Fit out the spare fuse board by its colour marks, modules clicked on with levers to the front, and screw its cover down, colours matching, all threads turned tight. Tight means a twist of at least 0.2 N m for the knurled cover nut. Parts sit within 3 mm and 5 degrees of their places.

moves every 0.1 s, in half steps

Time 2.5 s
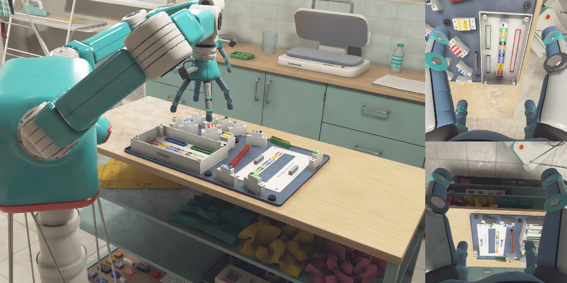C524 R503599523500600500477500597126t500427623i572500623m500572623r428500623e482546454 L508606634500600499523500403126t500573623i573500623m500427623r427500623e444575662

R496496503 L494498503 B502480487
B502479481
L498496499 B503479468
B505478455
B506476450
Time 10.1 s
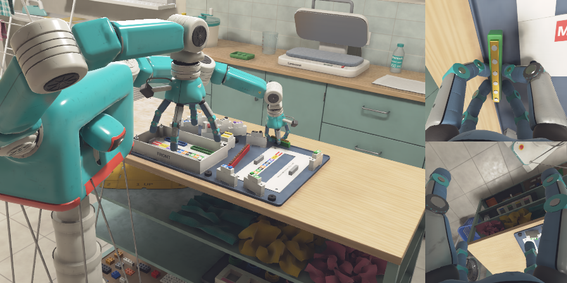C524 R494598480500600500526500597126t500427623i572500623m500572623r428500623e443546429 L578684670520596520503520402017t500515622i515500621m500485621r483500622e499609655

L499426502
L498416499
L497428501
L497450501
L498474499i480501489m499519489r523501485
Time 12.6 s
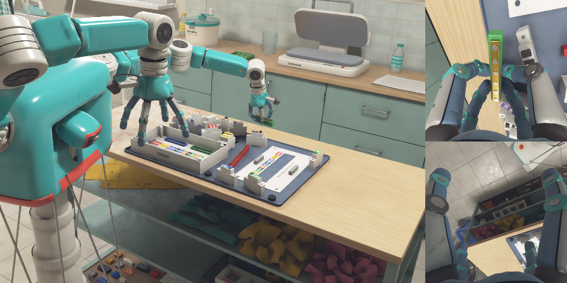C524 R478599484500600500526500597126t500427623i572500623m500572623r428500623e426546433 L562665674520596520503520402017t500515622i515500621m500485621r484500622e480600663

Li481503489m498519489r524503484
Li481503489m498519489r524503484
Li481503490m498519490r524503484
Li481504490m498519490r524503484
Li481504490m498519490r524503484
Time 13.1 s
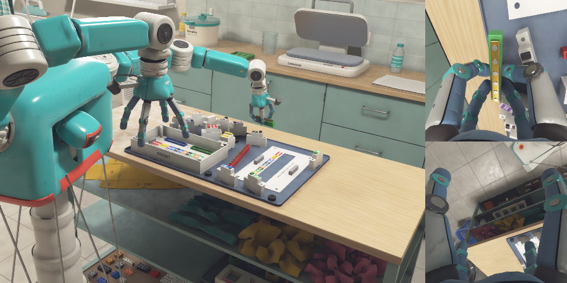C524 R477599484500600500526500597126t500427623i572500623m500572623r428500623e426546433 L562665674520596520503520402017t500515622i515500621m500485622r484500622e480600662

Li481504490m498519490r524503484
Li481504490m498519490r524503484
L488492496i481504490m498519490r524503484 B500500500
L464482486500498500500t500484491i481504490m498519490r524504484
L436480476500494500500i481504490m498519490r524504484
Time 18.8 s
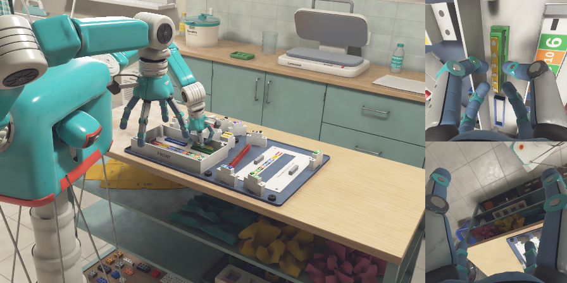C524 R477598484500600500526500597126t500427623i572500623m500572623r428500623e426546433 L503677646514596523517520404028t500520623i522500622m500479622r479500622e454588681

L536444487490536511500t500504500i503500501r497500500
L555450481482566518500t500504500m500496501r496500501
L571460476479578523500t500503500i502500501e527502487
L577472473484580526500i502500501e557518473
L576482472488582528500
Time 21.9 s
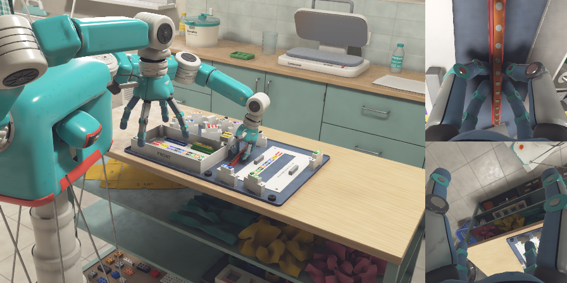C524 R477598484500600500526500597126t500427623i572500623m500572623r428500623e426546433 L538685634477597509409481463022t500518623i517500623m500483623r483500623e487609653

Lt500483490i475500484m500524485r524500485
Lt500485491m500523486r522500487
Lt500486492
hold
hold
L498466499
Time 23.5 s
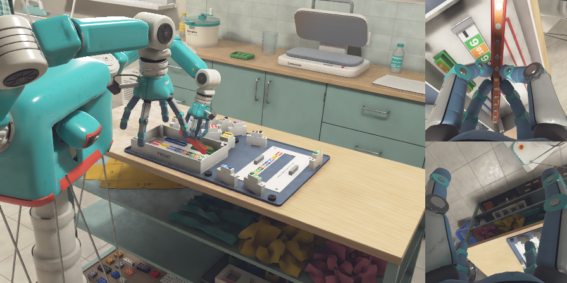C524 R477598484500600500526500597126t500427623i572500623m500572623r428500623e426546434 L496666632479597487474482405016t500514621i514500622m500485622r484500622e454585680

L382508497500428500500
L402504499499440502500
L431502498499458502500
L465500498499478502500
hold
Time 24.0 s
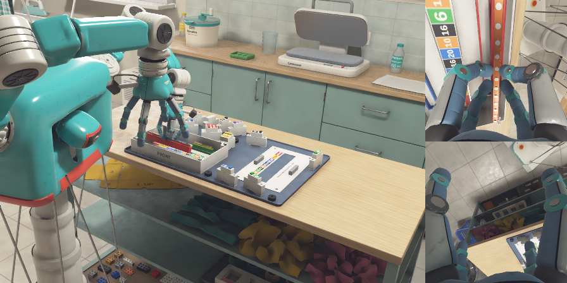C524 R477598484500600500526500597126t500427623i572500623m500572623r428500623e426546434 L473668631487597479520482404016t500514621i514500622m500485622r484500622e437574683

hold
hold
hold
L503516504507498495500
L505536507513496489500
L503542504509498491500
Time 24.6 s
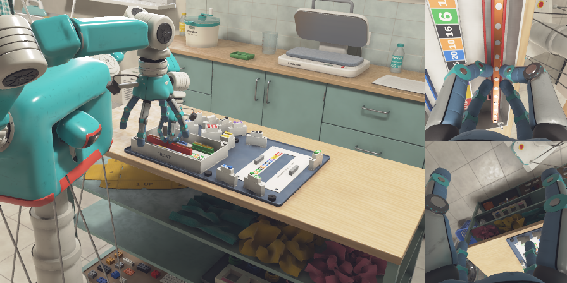C524 R477598484500600500526500597126t500427623i572500623m500572623r428500623e426546433 L474672632491598483521485403016t500514621i514500622m500485622r484500622e439576683

L500536500
L500520500
hold
hold
hold
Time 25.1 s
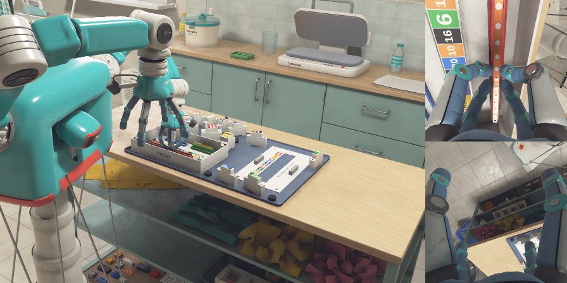C524 R477598484500600500526500597126t500427623i572500623m500572623r428500623e426546433 L475677632492598484521486403016t500514621i514500622m500485622r484500622e442579683

L497502501
L498506499
L498504499500498500500
hold
hold
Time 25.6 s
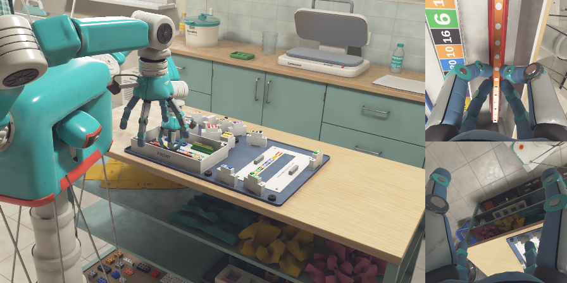C524 R477598484500600500526500597126t500427623i572500623m500572623r428500623e426546433 L474679632492598484522486403016t500514621i514500622m500485622r484500622e443580683

L498500499501502498500
L498504499503502499500i479500487m500521487
Lt500492495i485500491m500515491r515500491
Lt500502500i499500498m500502498r502500498
Lt500509502i508500501m500492501r493500501
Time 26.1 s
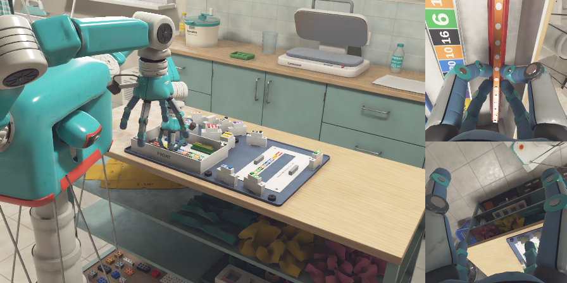C524 R477598484500600500526500597126t500427623i572500623m500572623r428500623e426546433 L474680632492599486521487403017t500515621i514500621m500485621r484500622e443580683

Lt500510503i510500502m500491502r491500502
Lt500509502i511500502m500490502r491500502
Lt500503501i505500501m500495501r495500501
Lr499500500
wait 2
L499492502
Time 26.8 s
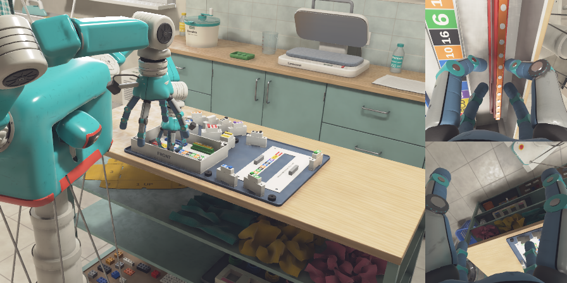C524 R477598484500600500526500597126t500427623i572500623m500572623r428500623e426546433 L474679632492599486521487403035t500524624i524500623m500476623r476500623e443580683

L499482502
L498460499
L498438499
L498432499
L497440501
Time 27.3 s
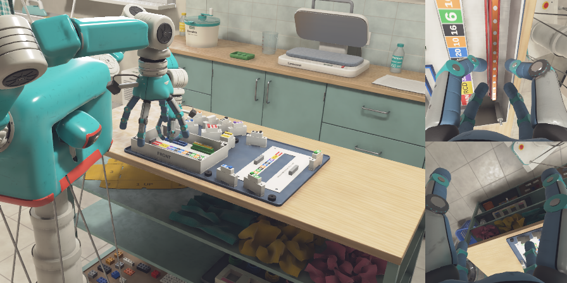C524 R477598484500600500526500597126t500427623i572500623m500572623r428500623e426546433 L474666632493599486521488403035t500524624i524500623m500476623r476500623e437574683

L497464501
L500486500
hold
hold
Lr499500500
Lt500507502i510500503m500493502r490500503
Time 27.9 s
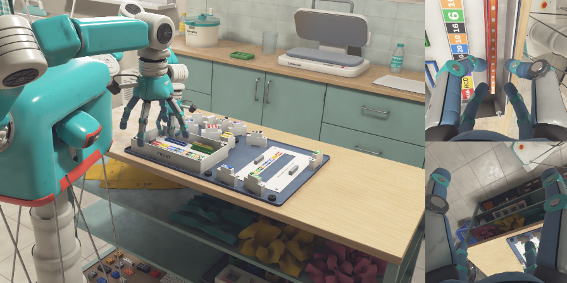C524 R477598484500600500526500597126t500427623i572500623m500572623r428500623e426546433 L474663632492599486521488403035t500524624i524500623m500476623r476500623e434572683

Lt500523504i533500504m500478504r467500504
Lt500539502i555500496m500462502r445500496
Lt500538498i560500484m500459498r440500484
Lt500528496i543500482m500469496r457500482
hold
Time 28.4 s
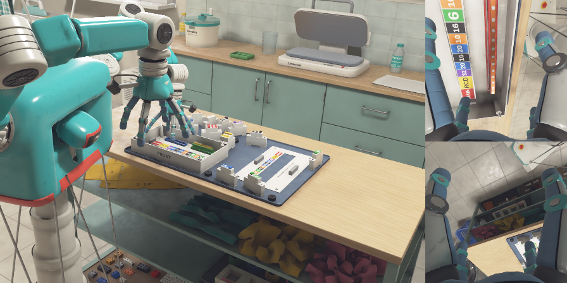C524 R477598484500600500526500597126t500427623i572500623m500572623r428500623e426546433 L474663632492599486521488403125t500569624i589500614m500431625r411500614e434572683

Lt500506498i511500492r489500492
Lm500498499
L500498504500498500500t500496499m500504499
L506498523501488498500t500488500m500512500
L515498546504476497500t500487500e477494501
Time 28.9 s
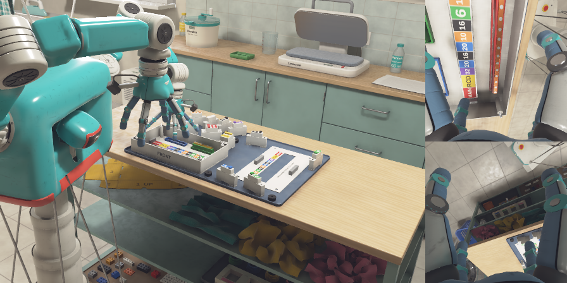C524 R477598484500600500526500597126t500427623i572500623m500572623r428500623e426546433 L476664635494599486527488404116t500564623i596500609m500435624r404500609e433571682

L522500570508466497500t500489500m500511500
L529504587511458497500t500498501i499500501m500505501
L532506595511452497500t500504500i501500500m500501500
L533508596510452498500t500502500m500502500
L533510594512454499500t500499499m500502499
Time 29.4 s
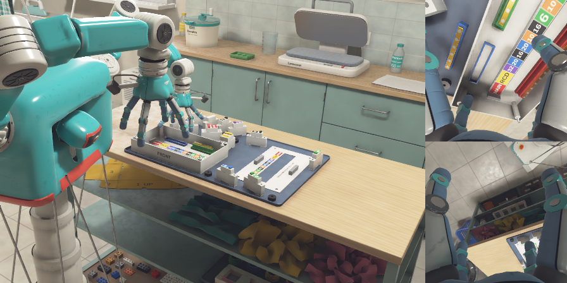C524 R477598484500600500526500597126t500427623i572500623m500572623r428500623e426546433 L484666660500600494563496423105t500561624i596500609m500442624r404500609e428569682

L531512588512456499500t500496499
L525510569509466500500t500491500i499500500m500510500r501500501
L515506549506476501500t500498500i501500499m500499500r500500499
L506500523i502500498m500498500
L501498507r499500499
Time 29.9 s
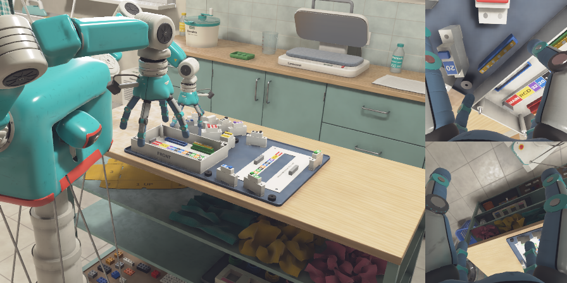C524 R477598484500600500526500597126t500427623i572500623m500572623r428500623e426546433 L489668674500600500580500439098t500556623i594500610m500445623r406500610e431571683

L500498500500500500500
Lr498500498
L498500499r497500497
L498516499
L498536499
L500556500r498500498
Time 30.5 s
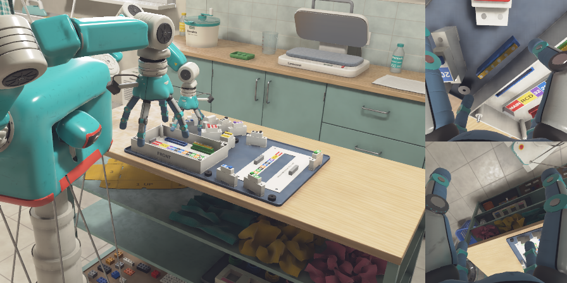C524 R477598484500600500526500597126t500427623i572500623m500572623r428500623e426546433 L489674674500600500580500439100t500557623i595500610m500443623r406500610e434572683

L500564500
L497554501
L499536502
L500516500
hold
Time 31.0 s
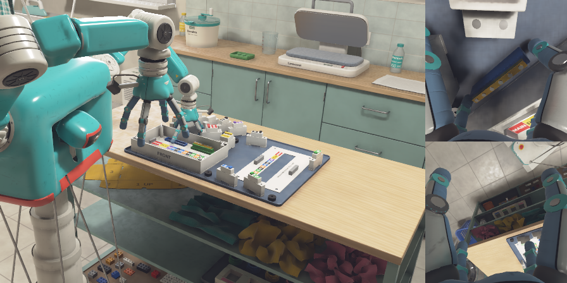C524 R477598484500600500526500597126t500427623i572500623m500572623r428500623e426546433 L489685674500600500580500440100t500557623i595500610m500443623r407500611e440578684

hold
Lt500496500i502500498m500504500
Lt500488500m500512500
hold
Lt500497500i501500499m500506500r498500498
Lt500492499i499500501m500515499r500500499
Lt500484498i497500503m500526496r502500502
Lt500482498i495500504m500527496r504500503
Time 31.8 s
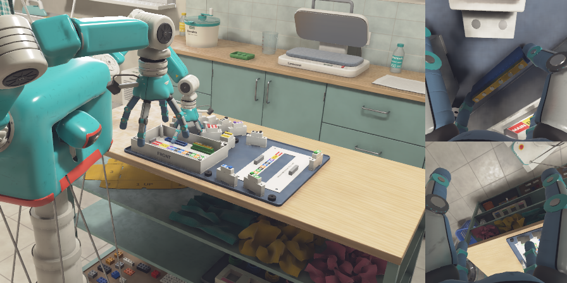C524 R477598484500600500526500597126t500427623i572500623m500572623r428500623e426546433 L489685673500600500580500439085t500549623i593500611m500451623r409500613e440578684

Lt500478496i494500505m500530494r505500503
Lt500477496i494500504r505500503
Li495500503r506500504
Lm500530494r506500503
L497494501
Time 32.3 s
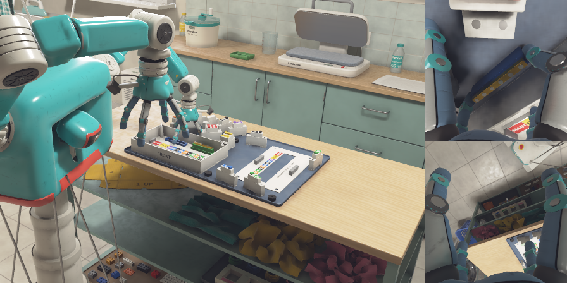C524 R477598484500600500526500597126t500427623i572500623m500572623r428500623e426546433 L489685673500600500580500439084t500549623i583500619m500451623r416500618e440578684

L496470500t500479497r505500503
L492444494i503500498r506500503
L473428479500496500500
L451426463500492500500e437456492
L449448460498494499500
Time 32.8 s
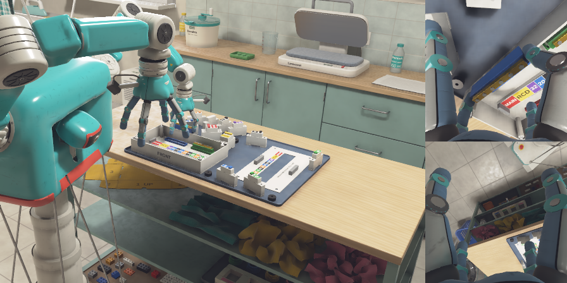C524 R477598484500600500526500597126t500427623i572500623m500572623r428500623e426546434 L485673671500600500581500441084t500549623i581500620m500451623r423500621e430570682

L457476466498496499500
L475490483
hold
hold
hold
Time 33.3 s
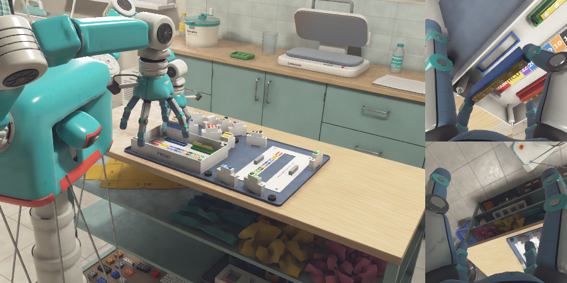C524 R477598484500600500526500597126t500427623i572500623m500572623r428500623e426546434 L478668665501600500582499443084t500549623i582500620m500451623r424500622e425566681

L500512500502500501500
L500528500504500500500
L499540502
L497546501
L498540499
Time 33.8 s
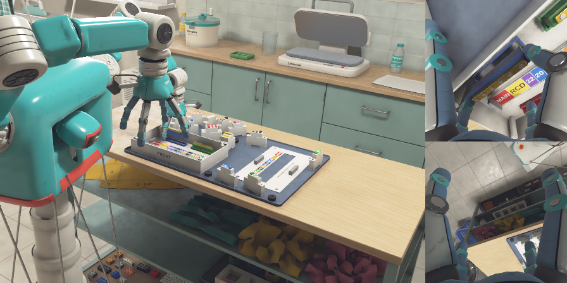C524 R477598484500600500526500597126t500427623i572500623m500572623r428500623e426546433 L477678665500600501582500443084t500549623i582500620m500451623r424500622e430570682

L500528500
L500512500
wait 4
L499498502
hold
hold
L500496500
hold
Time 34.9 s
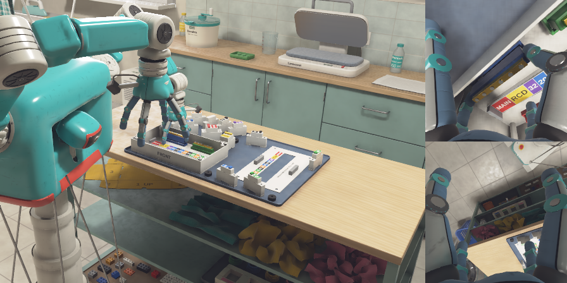C524 R477598484500600500526500597126t500427623i572500623m500572623r428500623e426546434 L478680665501600501582500443084t500549623i582500619m500452623r424500622e433572683

hold
L498502499
L498508499
hold
hold
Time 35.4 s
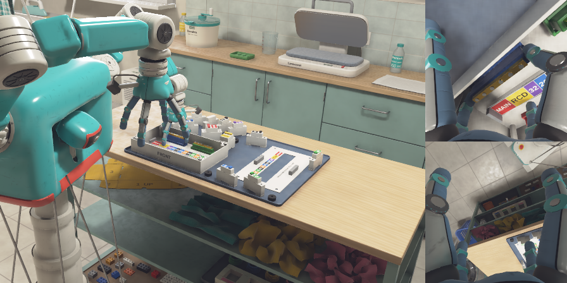C524 R477598484500600500526500597126t500427623i572500623m500572623r428500623e426546434 L478682665501600501582500443084t500549623i583500619m500452623r424500622e434573683

hold
L497502501
L499506502t500483498m500523497
L500504500t500494500i501500500m500508500
Lt500501500m500499500
Lt500502500m500498500
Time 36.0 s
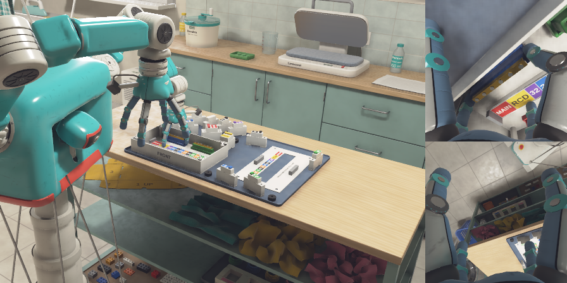C524 R477598484500600500526500597126t500427623i572500623m500572623r428500623e426546434 L478683665501600501582500443086t500550623i583500619m500450623r424500622e434574683

L497498501t500503500m500497500
Lt500504500i499500501m500496500
Lt500505500i506500496m500495500r490500495
Lt500503500i509500494r488500494
Li506500495m500498500r488500493
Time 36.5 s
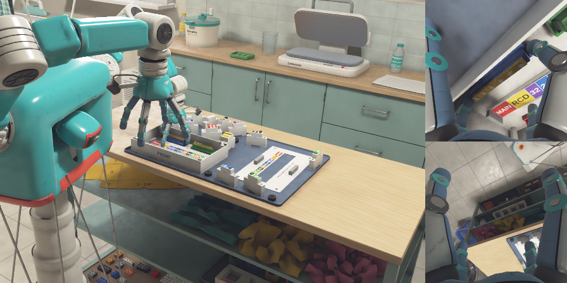C524 R477598484500600500526500597126t500427623i572500623m500572623r428500623e426546434 L477683665501600501582500443097t500556623i587500616m500445623r417500619e434574683

Li504500497r490500493
Li504500497
hold
Lr495500496
L500496500i504500497
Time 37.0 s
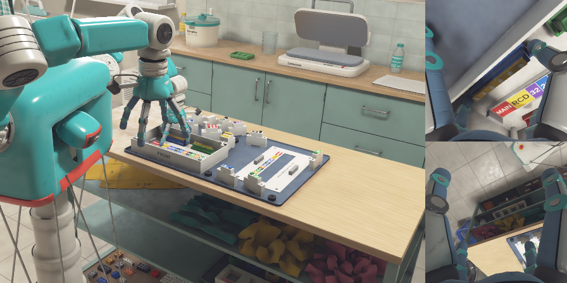C524 R477598484500600500526500597126t500427623i572500623m500572623r428500623e426546434 L477683665501600501582500443098t500556623i592500612m500444623r409500613e434574683

L500492500i503500497
L500484500i503500497r497500497
L503462504i503500497r497500497
L508442511500496500500t500496500m500504500
L527436534500470500500t500488500m500512500
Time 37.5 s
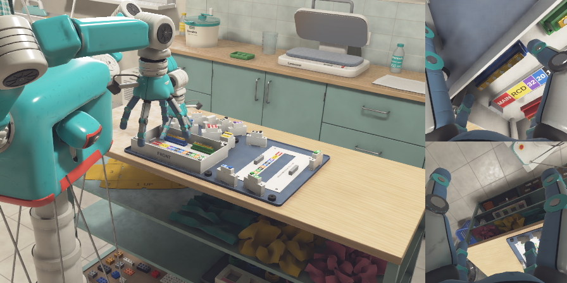C524 R477598484500600500526500597126t500427623i572500623m500572623r428500623e426546434 L479675666501600502583500444097t500555623i592500612m500445623r407500611e430570682

L547442558500442500500
L562462572497428501500m500512500
L569478581497424501500t500496500m500512500
L571490584500420500500t500497500m500505500
L571498584500416500500t500495500m500505500
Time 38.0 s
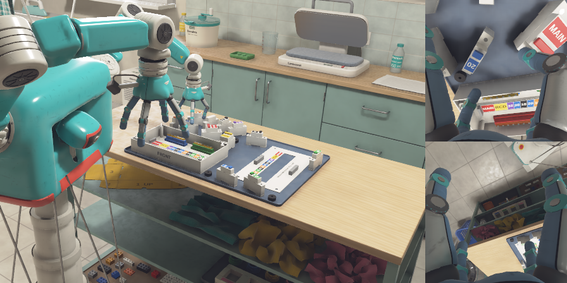C524 R477598484500600500526500597126t500427623i572500623m500572623r428500623e426546433 L495666686499600500600501507068t500543623i593500612m500461623r407500611e435573683

L571502584501416498500m500504500
L569502583501422498500t500495500
L557500568501438498500t500498499m500503499
L539498547501456498500t500491498i502500498m500512497r498500498
L518496525501476498500t500497499i504500497m500504499r497500497
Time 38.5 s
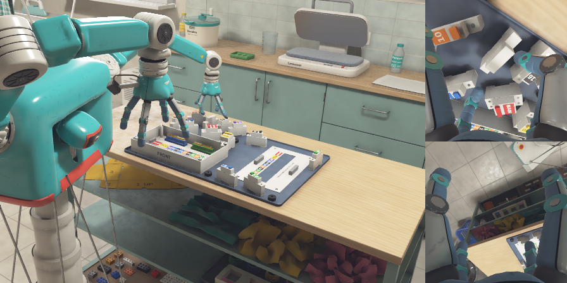C524 R477598484500600500526500597126t500427623i572500623m500572623r428500623e426546433 L511668705500600499575501566056t500536623i593500612m500467623r407500611e448585683

Lt500499501i502500498m500498501r498500498
L499498502t500502501r498500498
Li503500497
L499500502i502500498m500498500r498500498
L499514502i502500498r498500498
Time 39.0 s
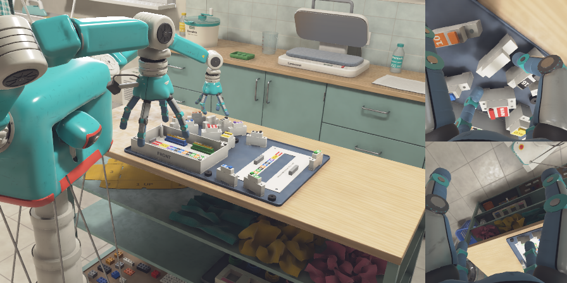C524 R477598484500600500526500597126t500427623i572500623m500572623r428500623e426546434 L512668706500600500573500568057t500535623i592500612m500465623r409500613e449586682

L498530504503500499500i504500496m500501500r495500496
L498534504t500494499i504500496m500509498r495500496
L499528502t500498500i505500495m500502500r495500495e513508496
L500516500t500491498i504500497m500512497r498500498
Lt500501501m500498501r498500498
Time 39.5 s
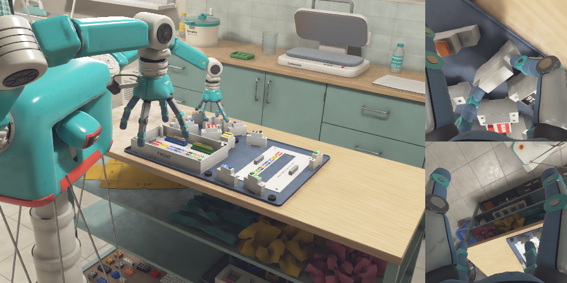C524 R477598484500600500526500597126t500427623i572500623m500572623r428500623e426546434 L512675706501600501573499568048t500531623i592500612m500470622r406500611e452589682

L497498501r498500498
Lt500495499i502500498m500507498
Lt500476490i499500500m500532484r500500499
Lt500464478i496500503m500546465r502500502
Lt500492498i501500499m500511497r497500497
